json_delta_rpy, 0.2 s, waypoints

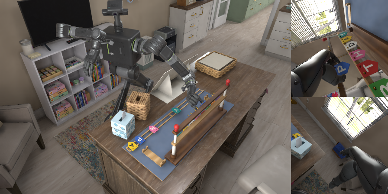R 430 76 1148, 0 0 -100, 100 0 0, 96, tips 15 -12 123, 21 106 124, 4 106 125, -13 107 122, -28 104 102. L 318 743 1004, 29 88 -39, -95 31 0, 26, tips 15 -19 124, 15 -75 125, 7 -45 63, -10 -43 56, -22 -42 51. Base. Camera 1325 866 1838, -70 -35 -62, -43 90 -1

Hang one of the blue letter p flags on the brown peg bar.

{"right": {"position": {"x": 0.0, "y": -0.2, "z": 0.0}}, "left": {"position": {"x": 0.4, "y": 0.1, "z": 0.0}, "grip": 0.12, "thumb": {"thumb_x": 0.2, "thumb_y": -3.0, "thumb_z": -0.5}, "index": {"index_x": 0.5, "index_y": 3.5, "index_z": -0.5}, "middle": {"middle_x": 0.0, "middle_y": 0.0, "middle_z": -0.1}, "ring": {"ring_x": -0.3, "ring_y": 0.6, "ring_z": 0.2}, "little": {"little_x": 0.4, "little_y": 0.0, "little_z": -0.1}}, "base": {"forward": 0.1, "left": 0.0, "turn_left": 0.0}}
